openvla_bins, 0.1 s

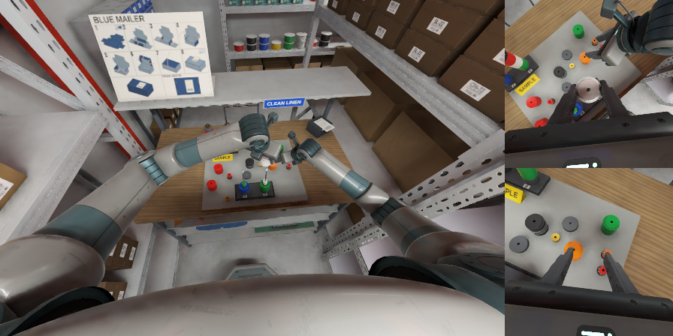R 160 -50 898, -22 7 97, 92 -31 23, 66. L 55 -40 686, 19 23 95, 89 38 -27, 49. Base. Head -5 54. Camera 798, 0 -59 -81

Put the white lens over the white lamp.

128 116 141 123 136 137 131 128 128 128 128 128 128 86 128 128 128 128 128
